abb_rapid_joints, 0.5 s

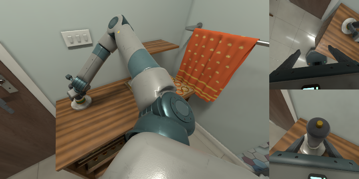R joints -61 134 29 115 38 -47 -70, 685 -387 80, 62 -15 -77, -24 -97 0, 88. L joints 100 10 -77 84 -81 106 -104, 602 -27 306, 0 0 -100, 0 -100 0, 128. Torso joints 630. Base. Head -66 41. Camera 90 -79 603, 30 -69 -66, -92 -40 0
T_ROB_R: MoveAbsJ [-61.4,134.2,29.4,114.9,38.1,-47.3,-69.6], vmax, fine, tool0;
T_ROB_R: g_MoveTo 87.7;
T_ROB_L: MoveAbsJ [100.3,9.7,-76.6,83.7,-81.3,106.0,-103.6], vmax, fine, tool0;
T_ROB_L: g_MoveTo 128.0;
Set_torso [629.9];
Set_base [0.0,0.0,0.0];
Set_head [-66.4,41.2];

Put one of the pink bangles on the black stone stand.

T_ROB_R: MoveAbsJ [-54.9,129.8,27.5,128.5,36.7,-55.7,-66.9], vmax, fine, tool0;
T_ROB_L: MoveAbsJ [100.3,9.7,-76.6,83.8,-81.4,105.9,-103.5], vmax, fine, tool0;
Set_torso [631.1];
